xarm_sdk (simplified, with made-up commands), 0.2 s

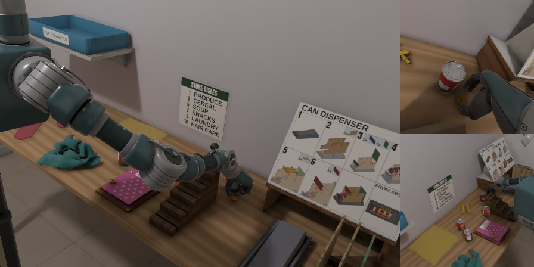R 663 -332 42, 3 12 -99, 95 -32 -1, 39, tips 14 20 125, 24 74 125, 6 74 125, -10 40 66, -21 39 59. Base. Camera -227 -974 861, 63 62 -47, 73 -68 10
arm.set_servo_cartesian([662.5, -331.7, 42.0, -179.5, -7.4, 71.3])
arm.set_gripper_position(344)
arm.move_thumb(14.5, 19.9, 124.6)
arm.move_index(23.9, 73.6, 125.0)
arm.move_middle(6.5, 73.8, 125.3)
arm.move_ring(-10.2, 40.2, 66.1)
arm.move_little(-21.2, 39.4, 59.3)
base.move(0.0, 0.0, 0.0)

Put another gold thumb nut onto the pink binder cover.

arm.set_servo_cartesian([662.0, -331.8, 36.4, -179.5, -7.3, 71.3])
arm.set_gripper_position(343)
arm.move_thumb(14.1, 19.7, 124.6)
arm.move_index(23.8, 74.0, 125.1)
arm.move_ring(-10.3, 40.1, 65.3)
arm.move_little(-21.8, 39.5, 58.8)
